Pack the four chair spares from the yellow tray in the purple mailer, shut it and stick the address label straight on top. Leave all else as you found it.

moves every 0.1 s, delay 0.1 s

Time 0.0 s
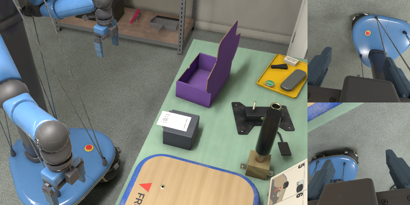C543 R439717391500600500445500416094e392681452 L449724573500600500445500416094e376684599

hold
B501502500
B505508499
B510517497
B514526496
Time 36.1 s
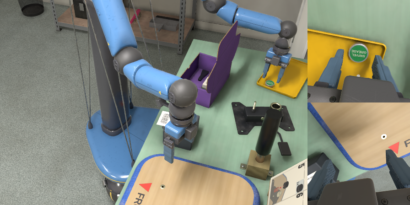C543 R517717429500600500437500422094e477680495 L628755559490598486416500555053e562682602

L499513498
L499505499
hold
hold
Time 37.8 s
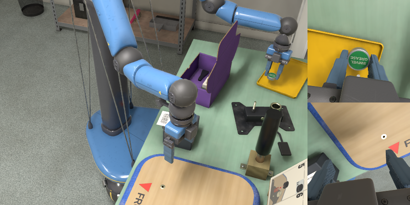C543 R517717429500600500437500422094e477680495 L627749559491599486416500555039e561683602

hold
hold
L494495511498500499505
L487490524497499499500
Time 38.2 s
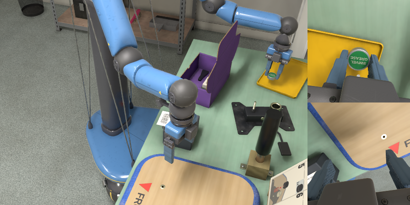C543 R517717429500600500437500422094e477680495 L627749559491598485416500555039e561683602

L480487535496499499500
L476484541496499499500
L474485544496498499500
L473486543496499499500
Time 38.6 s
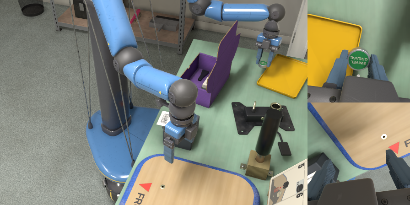C543 R517717429500600500437500422094e477680495 L618743575494598479415506553038e549690611

L470487541496499498500
L467487539496498498500
L461488534497498498500
L456490528498498498500
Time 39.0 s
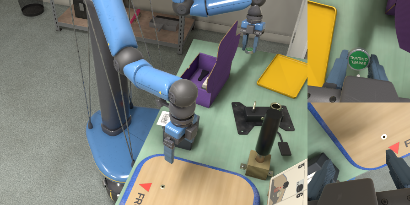C543 R517717429500600500437500422094e477680495 L605737593498596473414512550038e531696620

L452491517500499498500
L450491504502499499500
L451493488503499501500
L455495474503500502500
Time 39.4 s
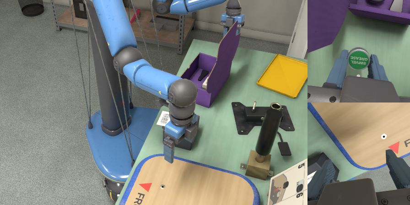C543 R517717429500600500437500422094e477680495 L584732598501596474413514548038e509696624

L460497466503500503500
L463499461502500505500
L465500459502500505500
L466500457502500504500
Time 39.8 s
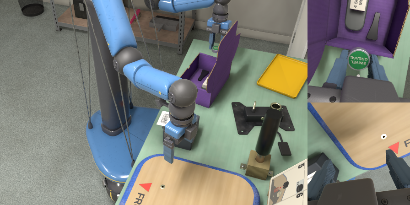C543 R517717429500600500437500422094e477680495 L566731582496598479413507548038e500694631

L467501456501500504500
L467501455501501504500
L467501455501501504500
L468502455501500504500
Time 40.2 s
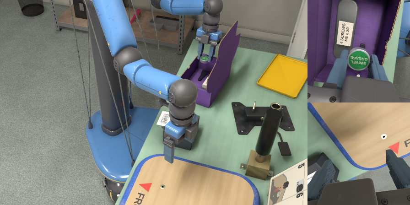C543 R517717429500600500437500422094e477680495 L551732564492598482413502549038e507695635

L469508457501500504500
L472516461501500503500
L480532474502500503500
L488545489503500502500
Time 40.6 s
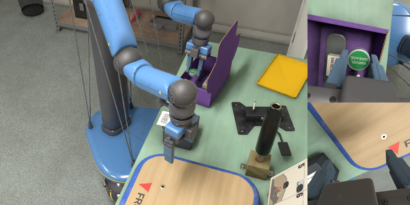C543 R517717429500600500437500422094e477681495 L539737547488598484413497549038e515696629

L495547497503500501500
L498542500
L500531500
L500520500500500500510
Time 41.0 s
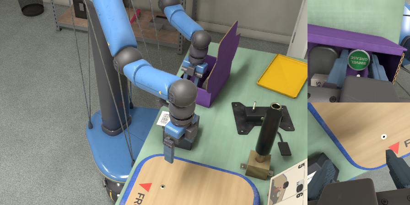C543 R517717429500600500437500422094e477681495 L536756545486598488413493549038e516696627

L500510500500500500507
hold
hold
hold
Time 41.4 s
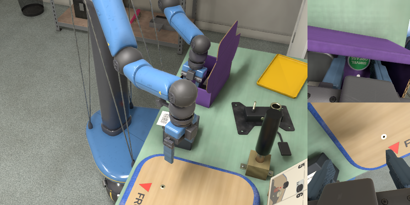C543 R517717429500600500437500422094e477680495 L536760545486598488413493549045e516696627

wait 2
L500487500
L500474500
L501462499499500500500
L502453499497500499500
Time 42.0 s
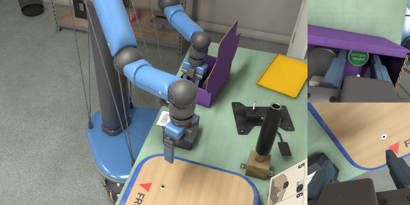C543 R517717429500600500437500422094e477680495 L537755545486598488413494549045e516696627

L502448499495500499500
L502448499493500499500
L502448499490500498500
L501451499488500497500
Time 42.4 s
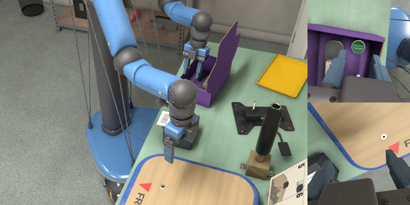C543 R517717429500600500437500422094e477680495 L537733545488597480413499549045e516696628

L500461500489500497500
L500472500491500498500
L500485500495500499500
hold
